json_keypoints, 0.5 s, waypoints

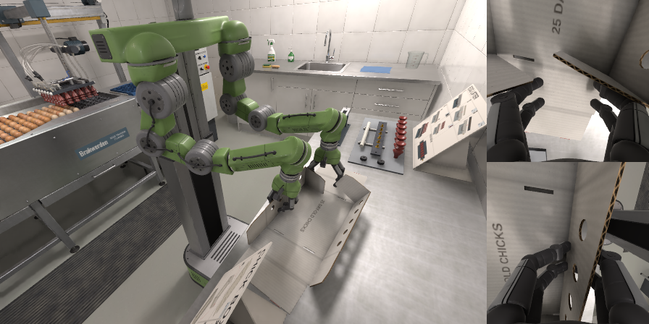R 417 -81 24, -14 1 -99, -99 0 14, 0, tips 18 -1 143, 18 12 145, -18 7 143, -18 -6 144. L 512 129 37, 4 0 -100, -100 -3 -4, 77, tips 18 47 147, 18 -46 147, -18 -47 147, -18 47 147. Base. Camera 634 -604 623, -47 67 -57, 84 53 -8
{"right": {"points": [434.0, -82.1, 143.0, 426.8, -81.3, 22.8, 407.0, -81.4, 25.6], "thumb": [18.4, -1.1, 143.1], "index": [18.4, 11.5, 144.6], "middle": [-18.4, 6.9, 143.1], "ring": [-18.4, -6.1, 143.7]}, "left": {"points": [507.6, 129.3, 156.7, 464.1, 127.8, 34.9, 560.6, 130.8, 38.7], "thumb": [18.2, 46.6, 146.9], "index": [18.4, -46.0, 146.8], "middle": [-18.4, -47.1, 146.9], "ring": [-18.4, 46.7, 146.9]}, "base": [0.0, 0.0, 0.000]}

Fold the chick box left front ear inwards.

{"right": {"points": [431.9, -81.2, 133.6, 422.6, -81.1, 13.5, 402.9, -81.6, 16.7], "thumb": [17.9, 16.2, 131.8], "index": [18.4, -21.3, 125.3], "middle": [-18.4, -20.9, 125.5], "ring": [-18.4, 26.9, 123.8]}, "left": {"points": [498.2, 68.2, 154.3, 442.0, 57.9, 37.5, 541.7, 60.8, 32.0], "thumb": [18.4, 46.6, 146.9], "index": [18.4, -49.2, 146.7], "middle": [-18.4, -47.4, 146.9], "ring": [-18.4, 47.0, 146.9]}}
